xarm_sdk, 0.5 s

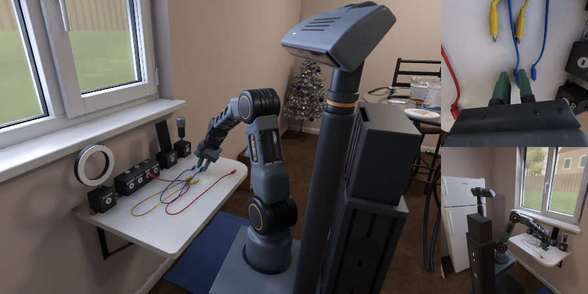R 412 -268 36, 33 11 -94, 94 5 34, 18. Base. Camera -34 656 578, 34 -85 -40, -93 -37 1
arm.set_servo_cartesian([412.4, -267.7, 35.7, 160.3, -4.9, 94.6])
arm.set_gripper_position(167)
base.move(0.0, 0.0, 0.0)

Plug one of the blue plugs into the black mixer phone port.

arm.set_servo_cartesian([412.0, -267.9, 24.1, 160.1, -5.3, 94.7])
